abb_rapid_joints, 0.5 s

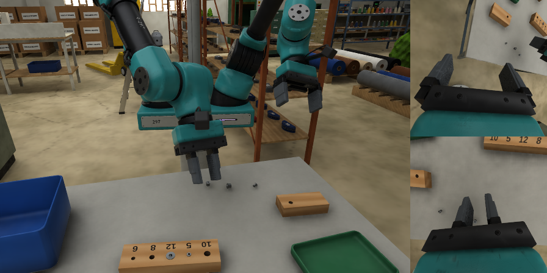R joints -13 53 81 139 -22 25, 753 7 62, 52 16 -84, 30 -95 1, 27. L joints -2 18 123 67 -14 121, 547 257 136, 69 -5 -73, 21 -94 27, 94. Camera 1216 -15 369, -90 4 -43, 5 100 -1
T_ROB_R: MoveAbsJ [-12.6,52.6,80.6,138.8,-22.4,24.7], vmax, fine, tool0;
T_ROB_R: g_MoveTo 26.6;
T_ROB_L: MoveAbsJ [-1.8,18.3,123.1,67.2,-13.9,120.9], vmax, fine, tool0;
T_ROB_L: g_MoveTo 94.0;

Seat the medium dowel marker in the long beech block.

T_ROB_R: MoveAbsJ [-14.5,51.2,88.0,129.1,-19.6,35.7], vmax, fine, tool0;
T_ROB_L: MoveAbsJ [-1.9,18.3,123.2,67.2,-13.9,121.0], vmax, fine, tool0;
